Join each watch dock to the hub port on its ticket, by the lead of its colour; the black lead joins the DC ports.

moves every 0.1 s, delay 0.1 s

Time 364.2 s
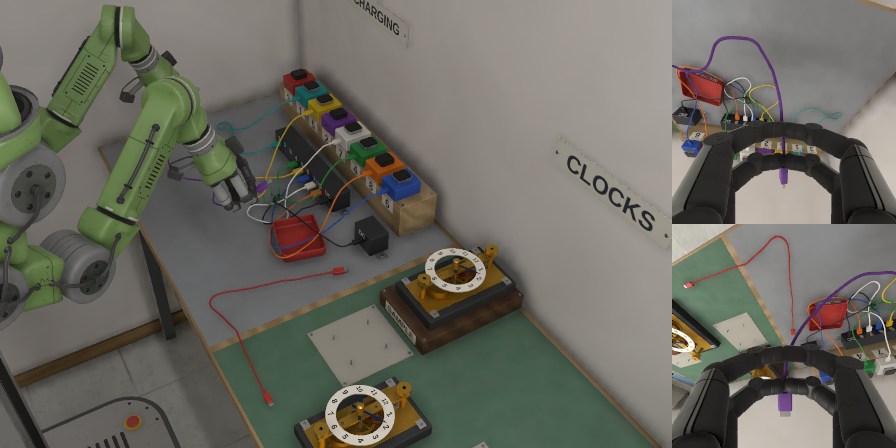C542 R456724516541591507484499599000t518496631i518505632m482507629r482493629e394708458 L415724593533591527436500577000t518505631i518496632m482493630r482508630e346713539

Lm500519486r500481486
Lt500484488i500524480m500520485r500480485
Li500525480e502503502
Lt500484487i500525479m500521484r500479484e504506504
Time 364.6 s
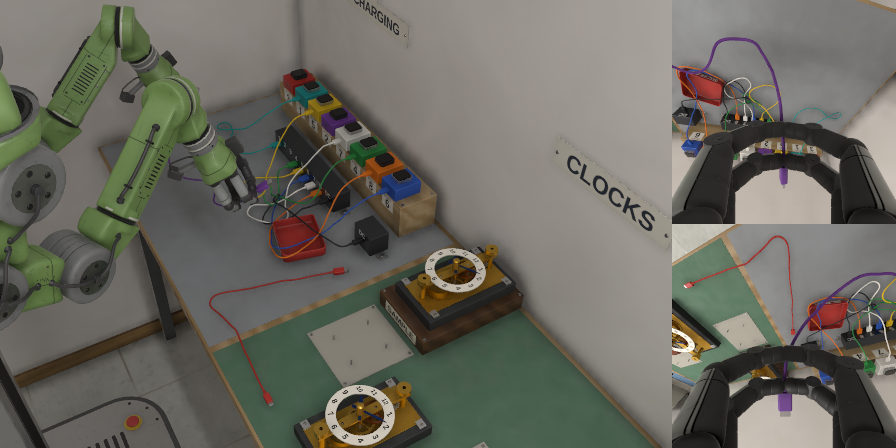C542 R456724516541591507484499599000t518496631i518505632m482507629r482493629e394708458 L415724593533591527436500577000t518505631i518496632m482493630r482507630e346713539

Lt500483487i500526479m500522484r500478484
Re500499500 Li500527478m500522483r500478483e503504502
Lt500482486i500527477m500523482r500477482
R499499499 L499499499i500528476m500524481
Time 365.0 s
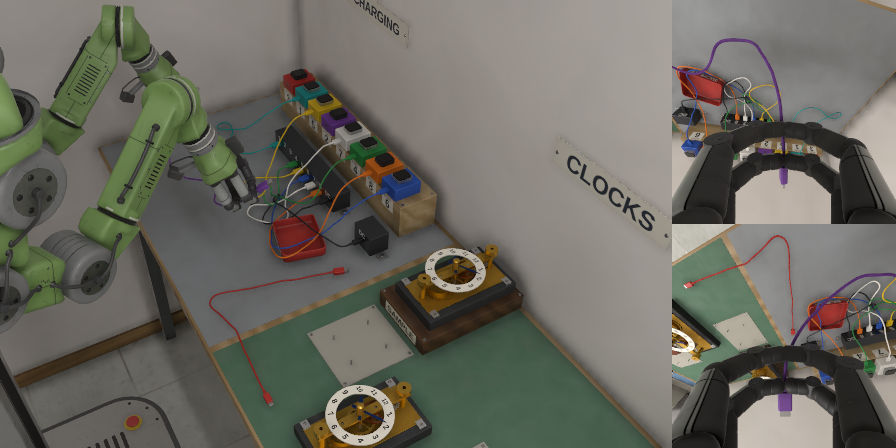C542 R456724516541591507484499599000t518496631i518505632m482507629r482493629e394708458 L415724593533591527436500577000t519505631i518496632m482493630r482507630e347715540

Lt500482485r500476481
Lt500481485i500529475m500525480r500475480
Lt500481484i500529474m500525479
Li500530474m500526479r500474479
Lt500480483i500530472m500526478r500474478 B502502500
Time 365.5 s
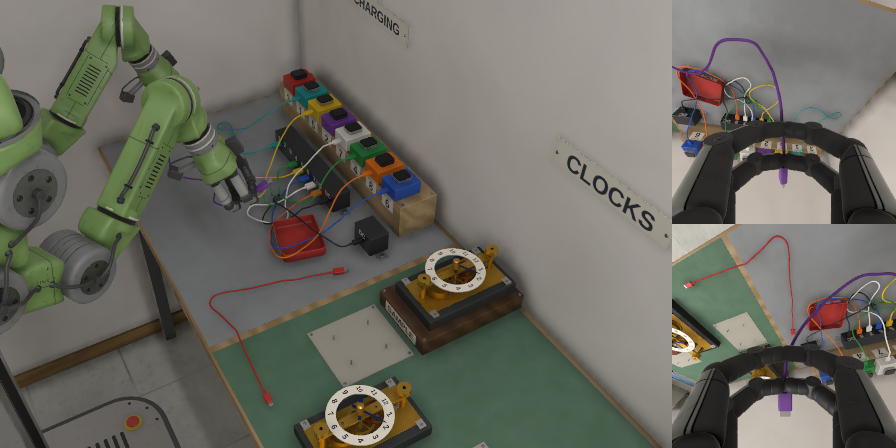C542 R456724516541591507484499599000t518496631i518505632m482507629r482493629e394708458 L415724593533591527436500577000t519505631i518496632m482493630r482507630e347715540

Li500531472m500527477r500473477 B503503500
Li500531471 B504504500
Lt499479482i500532470m500528476r500472476 B505505500
Lm500528475r500472475 B506506500
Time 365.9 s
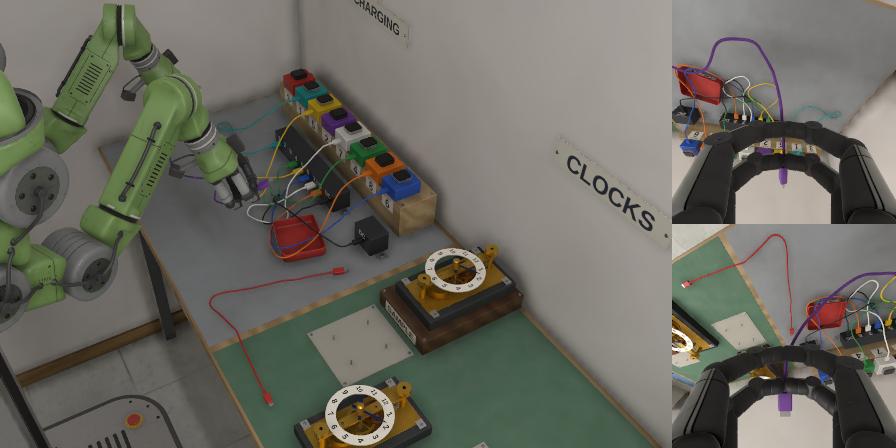C542 R457724518541591507484499599000t518496631i518505632m482507629r482493629e395708460 L416724595533591527436500577000t519505631i518496632m482493630r482507630e348715542

Lt499478481i500532469m500529474r500471475 B506506500
Li500533468r500471474 B506507500
Lt500477480i500533467m500530473r500470473 B507507500
Li500534466m500530472r500470472 B507507500
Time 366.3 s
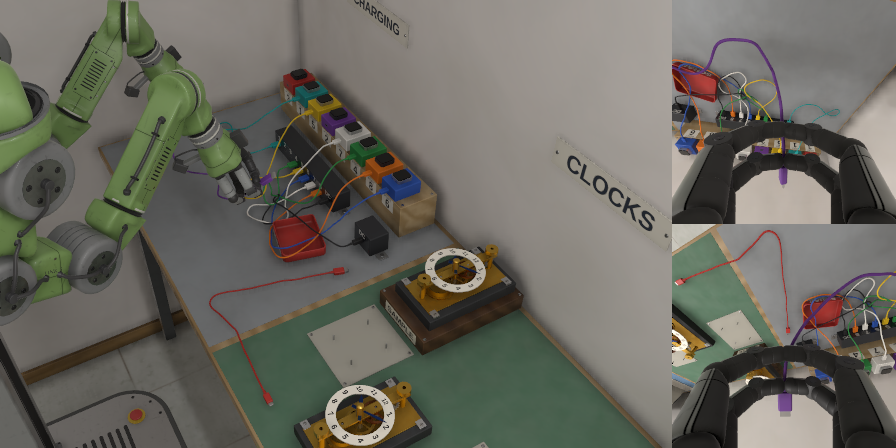C542 R458724522541591507484499599000t518496631i518505632m482507629r482493629e396708464 L417724599533591527436500577000t518504631i518496631m482493630r482507630e349715546

Lt501477479 B507507500
Li500534465m500531471r500469471 B507507500
Lt501476478i500535464m500531470r500469470 B507507500
Lm500532470 B506506500
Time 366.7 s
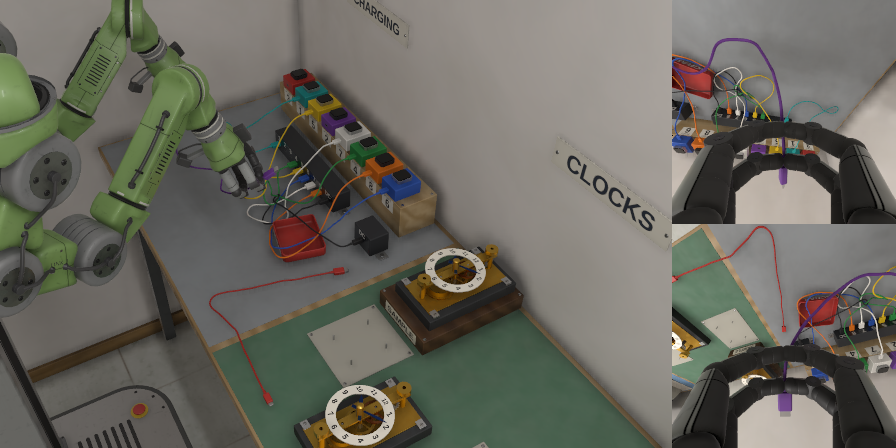C542 R459724526541591507484499599000t518496631i518505632m482507629r482493629e397708468 L418724604533591527436500577000t519504631i518496631m482493630r482507630e350715550

Lt499476478 B505505500
B505504500
B504504500
hold
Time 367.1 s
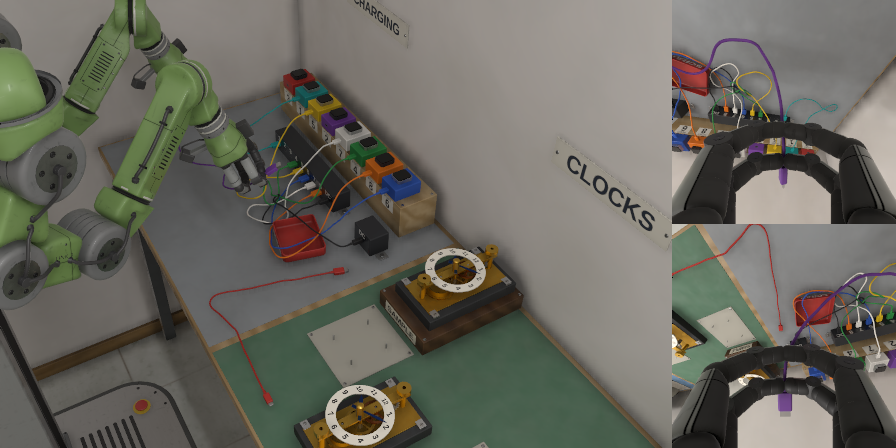C542 R460724529542591507484499599000t518496631i518505632m482507629r482493629e398708471 L419724606533591527436500577000t518504631i518496631m482493630r482507630e351715553

Lt501476478
B501501500
hold
B502502500
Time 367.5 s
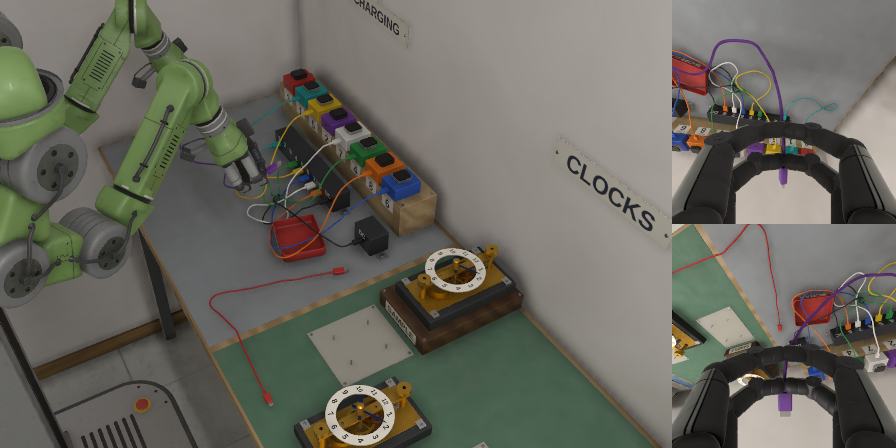C542 R460724529542591507484499599000t518496631i518505632m482507629r482493629e398708471 L419723607533591527436500577000t519504631i518496631m482493630r482507630e351715554

B503503500
B505505500
B506506500
B506506500
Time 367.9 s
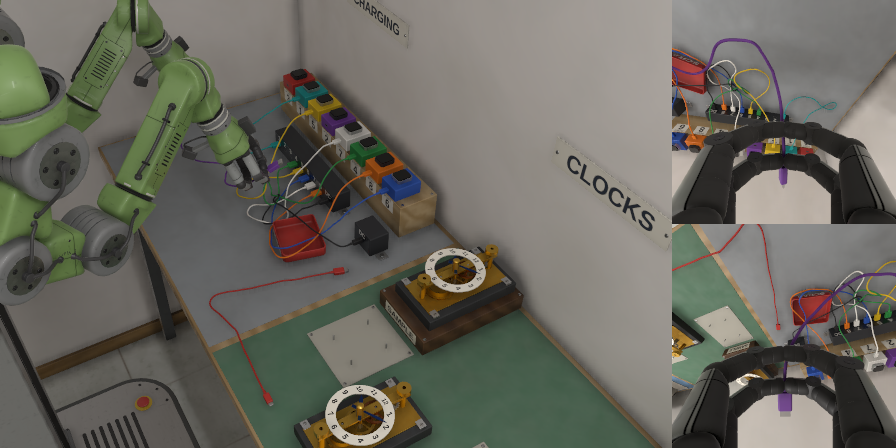C542 R461724532541591507484499599000t518496631i518505632m482507629r482493629e398708474 L420723609533591527436500577000t519504631i518496631m482493630r482507630e352715556

B506507500
B507507500
B508507500
B507507500
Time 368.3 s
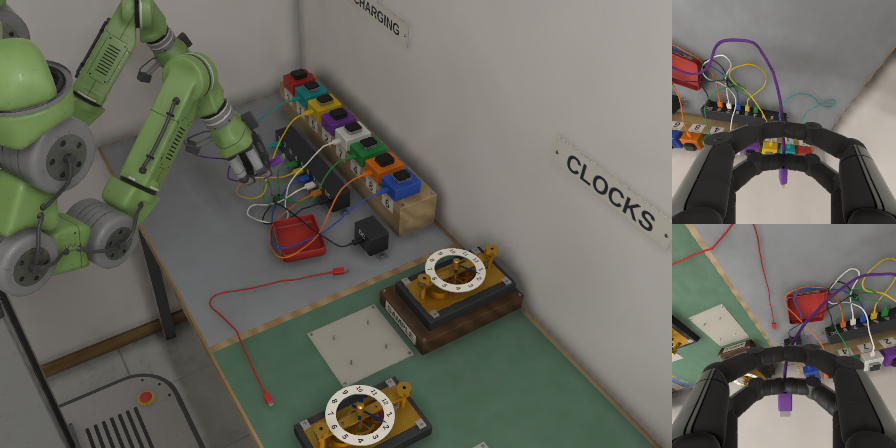C542 R462724536542591507484499599000t518496631i518505632m482507629r482493629e400708478 L421723613533591527436500577000t519504631i518496631m482493630r482507630e353715560

B507507500
B507507500
B506507500
B505506500
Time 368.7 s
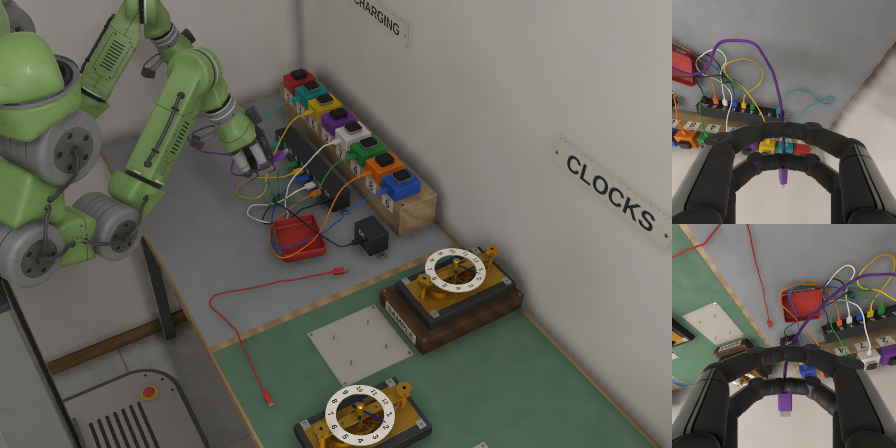C542 R463724540541591507484499599000t518496631i518505632m482507629r482493629e401708482 L422724618533591527436500577000t519504631i518496631m482493630r482507630e354715564

B505504500
B504503500
B503503500
hold
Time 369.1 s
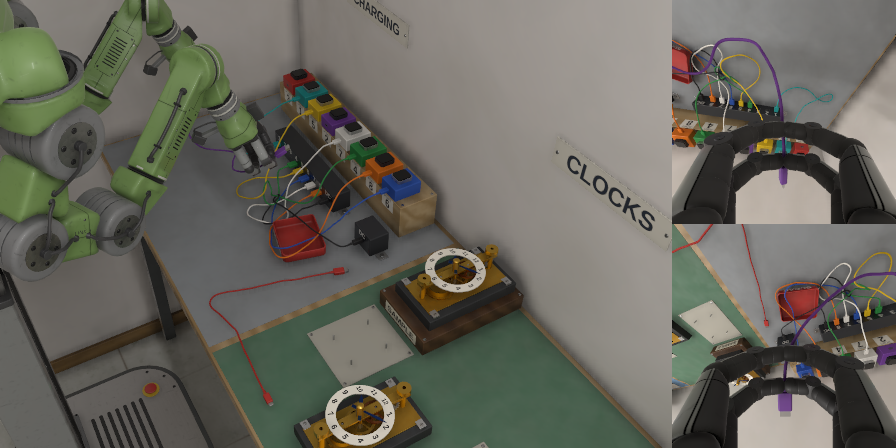C542 R464724543541591507484499599000t518496631i518505632m482507629r482493629e401708484 L423724620533591527436500577000t519504631i518496631m482493630r482507630e355715567

hold
B501501500
B502502500
B503503500
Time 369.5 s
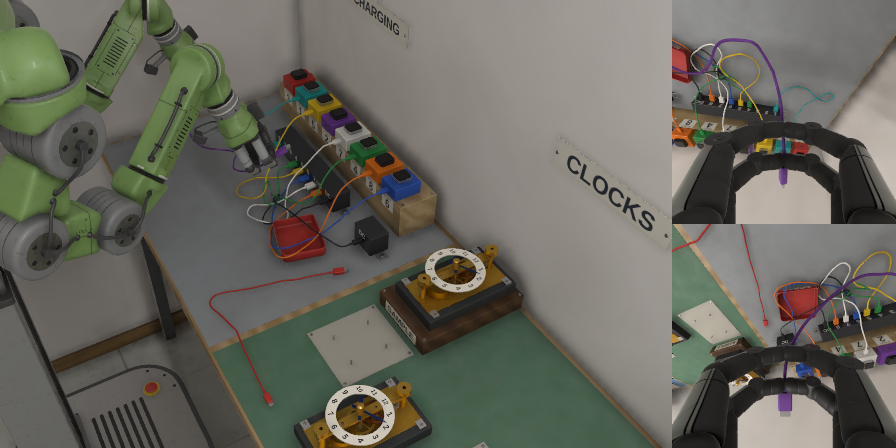C542 R464724543542591507484499599000t518496631i518505632m482507629r482493629e401708485 L423723620533591527436500577000t519504631i518496631m482493630r482507630e355715567

B504504500
B505505500
B506506500
B506507500
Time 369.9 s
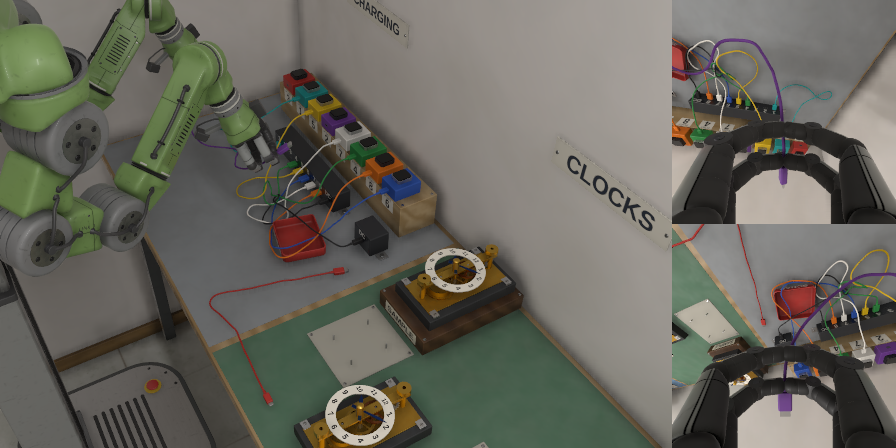C542 R465724546541591507484499599000t518496631i518505632m482507629r482493629e402708488 L424724623533591527436500577000t519504631i518496631m482493630r482507630e356715570

B507507500
B507507500
B507507500
B507507500
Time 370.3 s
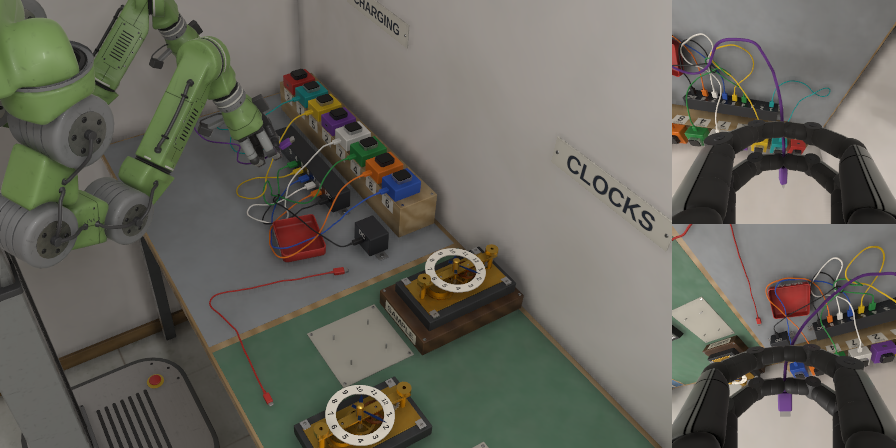C542 R466724550541591507484499599000t518496631i518505632m482507629r482493629e403708492 L425724627533591527436500577000t519504631i518496631m482493630r482507630e357715574

B507507500
B507507500
B506506500
B505505500
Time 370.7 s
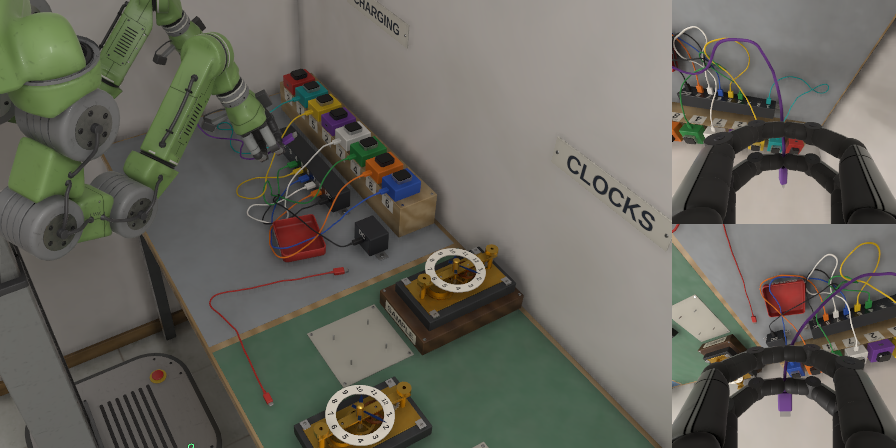C542 R467724554541591507484499599000t518496631i518505632m482507629r482493629e404708496 L426724632533591527436500577000t519504631i518496631m482493630r482507630e358715578

B504504500
B503503500
hold
B501501500
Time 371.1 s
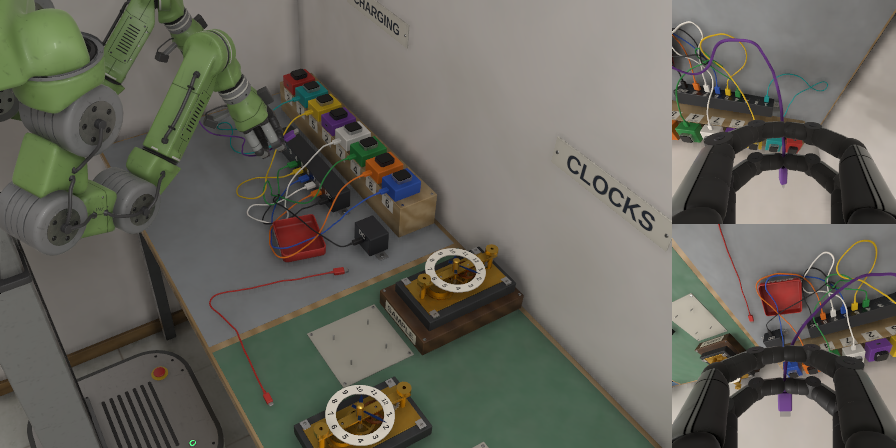C542 R467724556541591507484499599000t518496631i518505632m482507629r482493629e405708498 L426724633533591527436500577000t519504631i518496631m482493630r482507630e358715580

hold
B501502500
B502503500
B504504500
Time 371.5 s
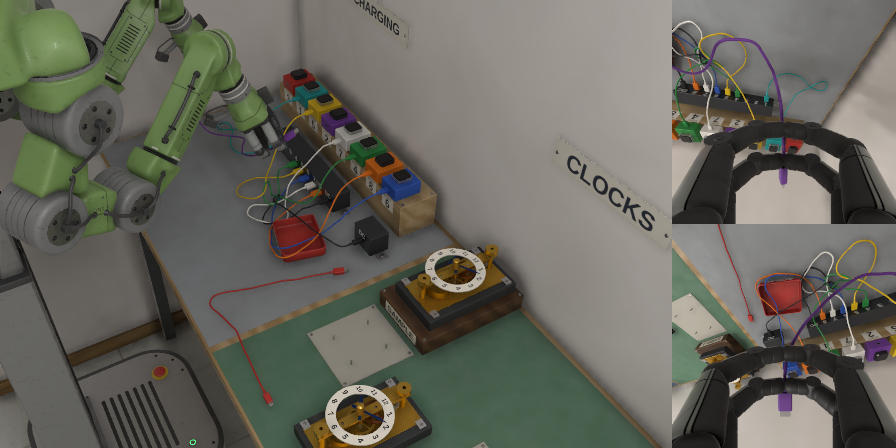C542 R468724556541591507484499599000t518496631i518505632m482507629r482493629e405708499 L426723634533591527436500577000t519504631i518496631m482493630r482507630e358715581

B505504500
B506505500
B506506500
B507507500
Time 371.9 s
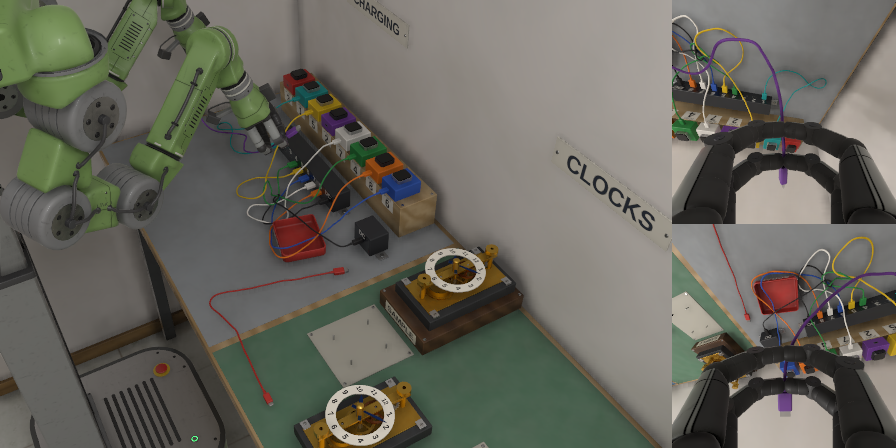C542 R469724560541591507484499599000t518496631i518505632m482507629r482493629e406708502 L428724637533591527436500577000t519504631i518496631m482493630r482507630e360715584

B507507500
B507508500
B507508500
B507507500
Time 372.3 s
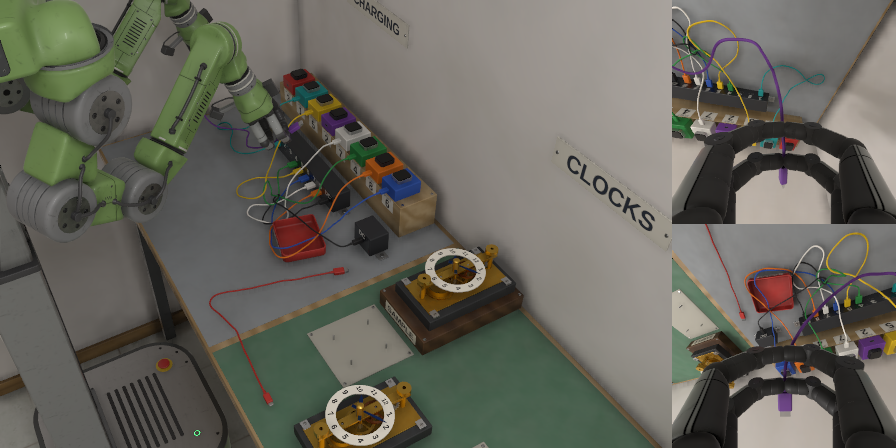C542 R470724564541591507484499599000t518496631i518505632m482507629r482493629e407708506 L429724642533591527436500577000t519504631i518496631m482493630r482507630e361715588

B507506500
B506506500
B505506500
B504505500
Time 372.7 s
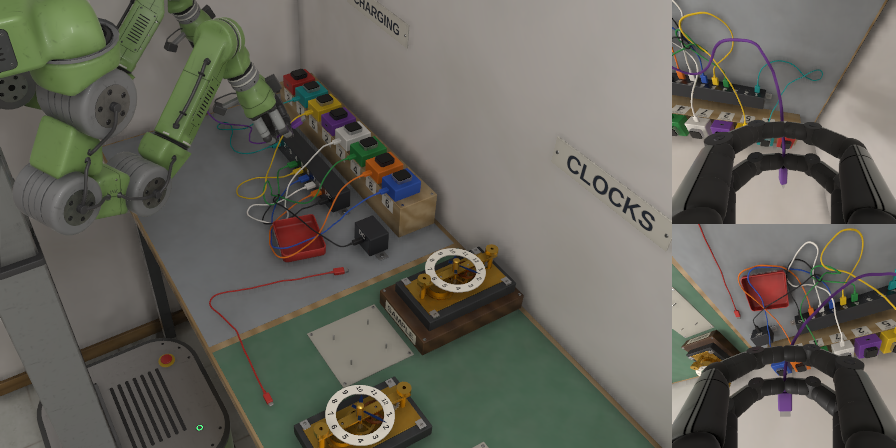C542 R471724568541591507484499599000t518496631i518505632m482507629r482493629e408708510 L430724645532591527436500577000t519504631i518496631m482493630r482507630e362715592

B504503500
B503502500
hold
B501501500
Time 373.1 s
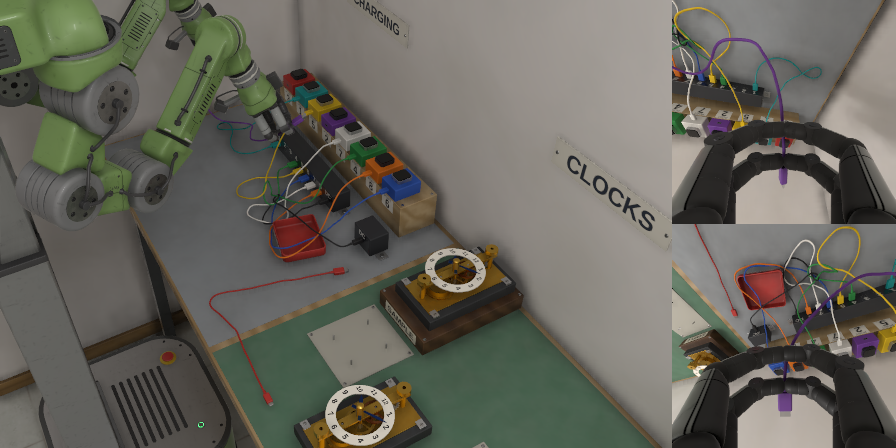C542 R471724570541591507484499599000t518496631i518505632m482507629r482493629e409708511 L430724647533591527436500577000t519504631i518496631m482493630r482507630e362715593

B501501500
B502503500
B504504500
B505505500
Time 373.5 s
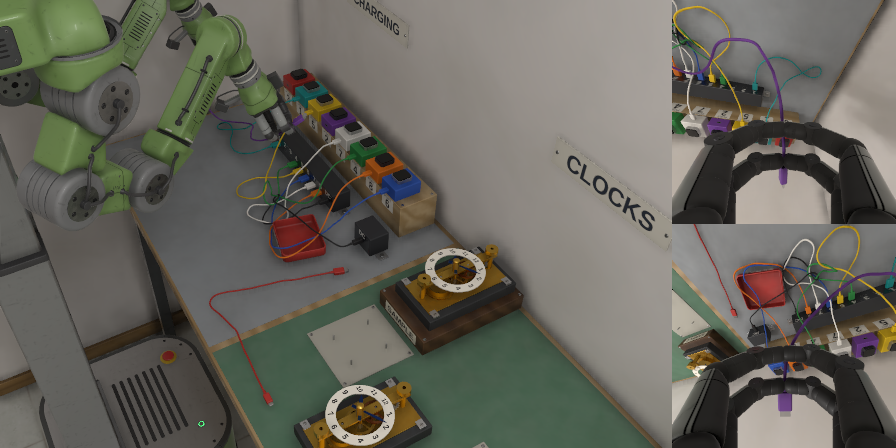C542 R471724570542591507484499599000t518496631i518505632m482507629r482493629e409708512 L430723648533591527436500577000t519504631i518496631m482493630r482507630e363715595

B506506500
B507507500
B507507500
B507507500
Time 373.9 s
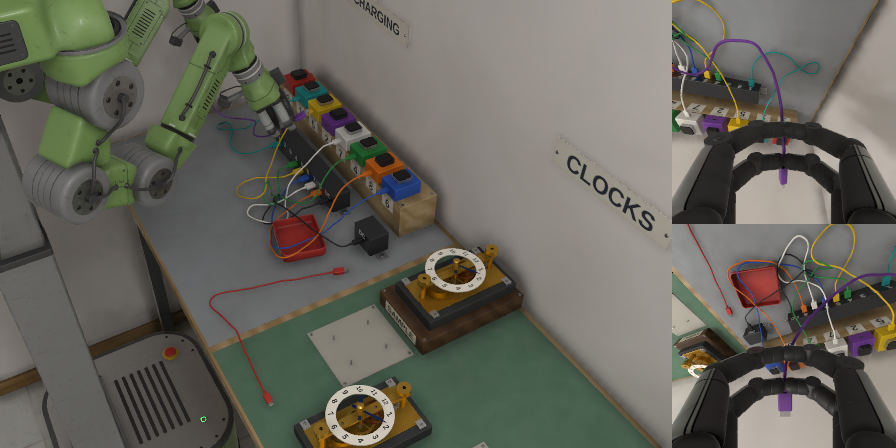C542 R473724575541591507484499599000t518496631i518505632m482507629r482493629e410708516 L432724652533591527436500577000t519504631i518496631m482493630r482507630e364715599

B507507500
B506506500
B505506500
B505505500
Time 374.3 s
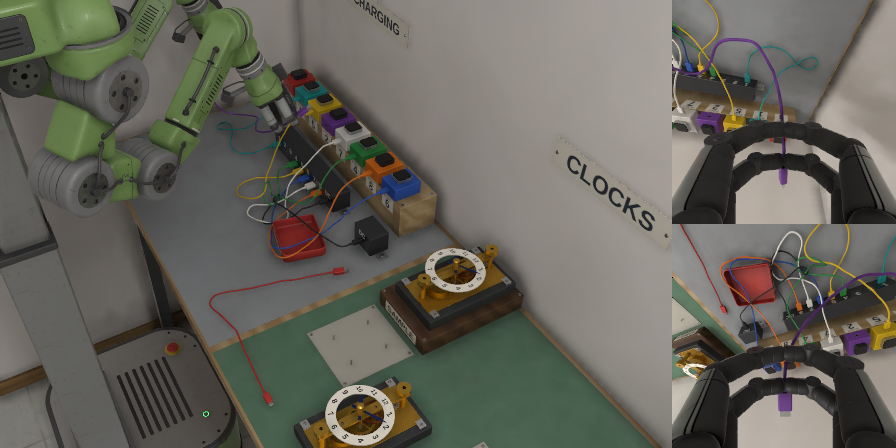C542 R474724578541591507484499599000t518496631i518505632m482507629r482493629e411708520 L433724656533591527436500577000t519504631i518496631m482493630r482507630e364715602

B504504500
hold
B501501500
hold
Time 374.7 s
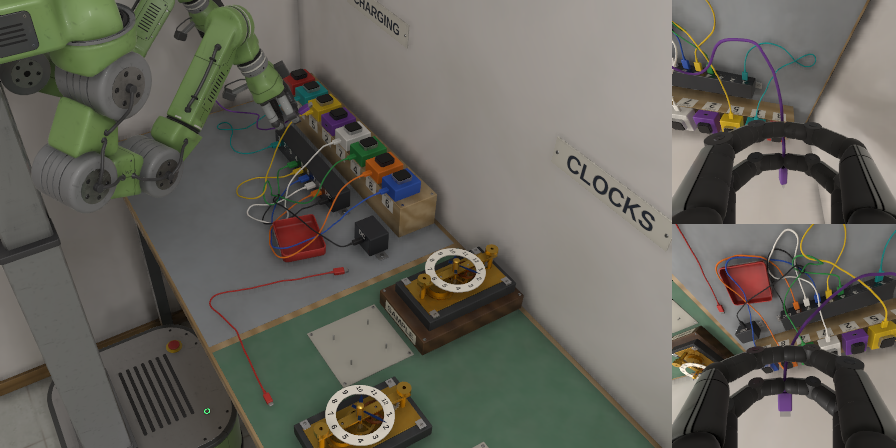C542 R474724580541591507484500599000t518496631i518505632m482507629r482493629e412708521 L433724657533591527436500577000t519504631i518496631m482493630r482507630e365715604

hold
hold
hold
hold
R495506505500499502500 L499506503498501502500
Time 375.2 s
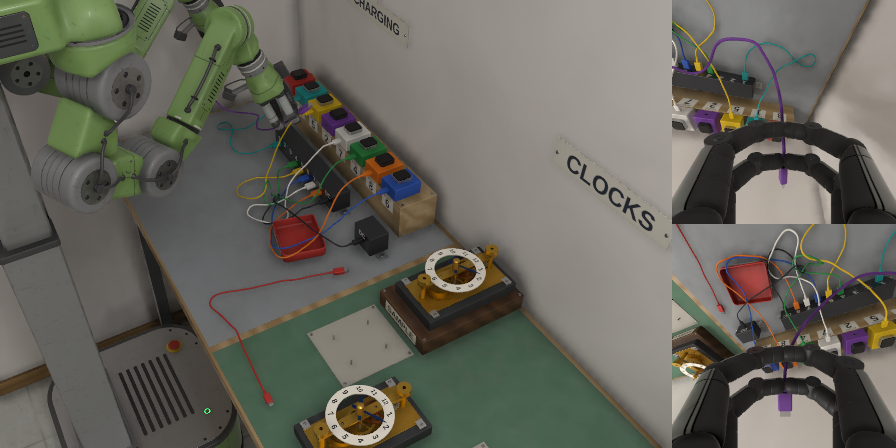C542 R474724580541591507484499599000t518496631i518505632m482507629r482493629e412708522 L433724657533591527436500577000t519504631i518496631m482493630r482507630e365715604

R491513513499497505500 L498514507496503505500
R490520525498495507500 L499522513494504507500
R489526534498494509500 L501529517493505509500
R481533534497493512500 L498537520491506512500
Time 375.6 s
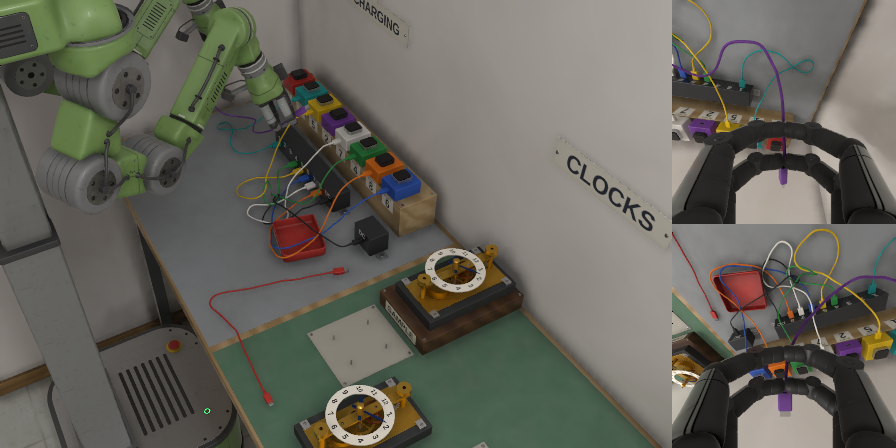C542 R471731588534594507479500598000t518496631i518505632m482507629r482493629e415709528 L433731661526595519440500580000t519504631i518496631m482493630r482507630e369714608

R473537531497491514500 L494541519491507514500
R470539534497490514500 L494538517492507514500
R472540537496491514500 L496532515493506512500
R474540539495491514500 L497523511495504508500
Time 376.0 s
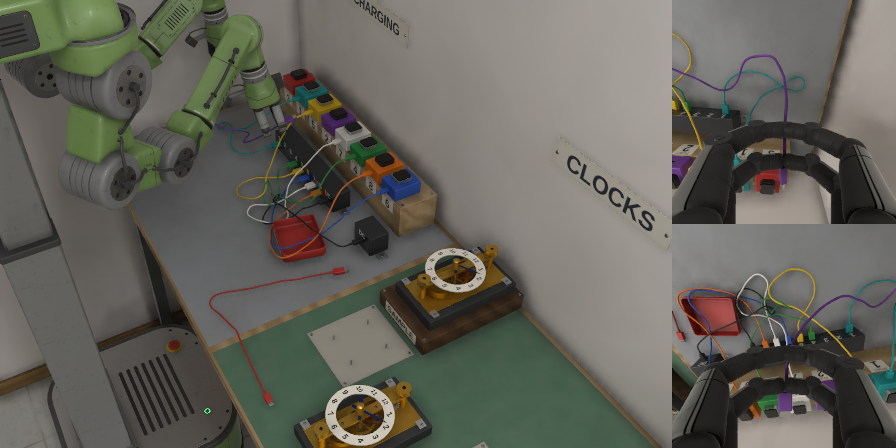C542 R460747603514599504467501594000t518496631i518505632m482507629r482493629e418712538 L431748669507600504448500586000t519504631i518496631m482493630r482508630e376711616

R476541539495491514500 L498516508497503505500
R478543538495491514500 L499508504499501503500
R482545534496492512500
R490545525498495508500
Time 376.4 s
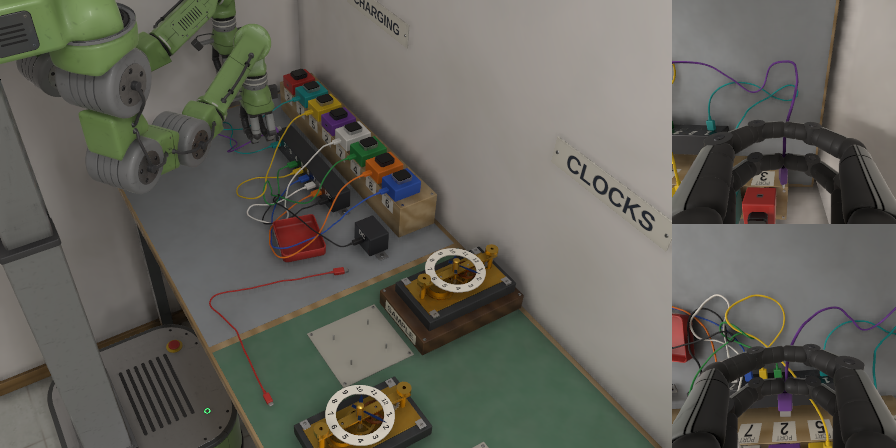C542 R450766620493600495455502589000t518496631i518505632m482507629r482493629e423712554 L430754672500600500451500587000t519504631i518496631m482493630r482508630e378711619

R497543516499497505500
R502534508
R503523503
R502512500
